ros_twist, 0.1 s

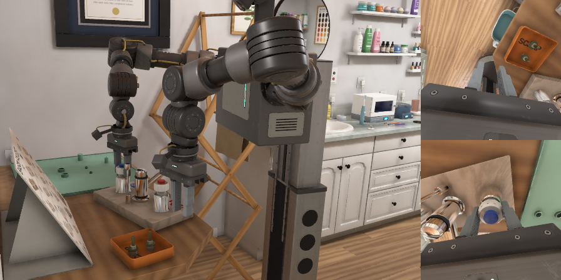R 476 -118 102, 0 0 -100, 43 -90 0, 43. L 409 359 161, 0 0 -100, 43 -90 0, 28. Base. Camera 663 1221 550, -34 -91 -24, -94 34 3

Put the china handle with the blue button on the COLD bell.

right_twist: {linear: {x: -0.012, y: -0.002, z: -0.003}, angular: {x: 0.00, y: 0.00, z: 0.00}}
right_gripper: {position: 0.062}
left_twist: {linear: {x: 0.000, y: 0.000, z: 0.000}, angular: {x: 0.00, y: 0.00, z: 0.00}}
left_gripper: {position: 0.028}
cmd_vel: {linear: {x: 0.000, y: 0.000}, angular: {z: 0.00}}
